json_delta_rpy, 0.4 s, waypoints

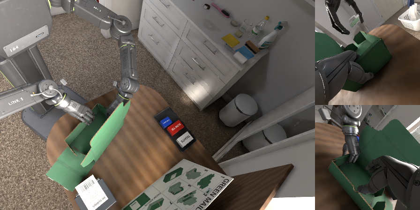R 477 -71 118, 14 5 -99, 94 31 15, 50, tips 13 8 105, 18 71 106, 3 71 105, -11 72 102, -23 74 92. L 534 35 22, 0 -12 -99, 2 99 -12, 5, tips 13 -31 104, 18 -49 104, 4 -48 104, -10 -47 102, -23 -47 92. Base. Camera 797 -266 888, -11 51 -86, 82 54 22

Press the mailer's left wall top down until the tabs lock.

{"right": {"position": {"x": -19.7, "y": 89.3, "z": -21.0}, "rotation": {"roll": 3.4, "pitch": -8.5, "yaw": 9.8}, "grip": 0.64, "thumb": {"thumb_x": 0.1, "thumb_y": -1.1, "thumb_z": 0.0}, "index": {"index_x": 0.0, "index_y": 0.7, "index_z": 0.0}, "middle": {"middle_x": 0.0, "middle_y": 0.5, "middle_z": 0.0}, "ring": {"ring_x": -0.1, "ring_y": 0.7, "ring_z": 0.0}}, "left": {"position": {"x": -0.1, "y": 0.3, "z": 0.1}, "rotation": {"roll": -0.1, "pitch": 0.0, "yaw": 0.0}, "grip": 0.00, "thumb": {"thumb_x": -0.1, "thumb_y": -12.5, "thumb_z": -4.5}, "index": {"index_x": -0.2, "index_y": 8.0, "index_z": -1.9}, "middle": {"middle_x": 0.1, "middle_y": 3.4, "middle_z": -1.3}, "ring": {"ring_x": 0.7, "ring_y": 3.0, "ring_z": -1.1}, "little": {"little_x": 0.5, "little_y": -0.7, "little_z": -0.6}}}
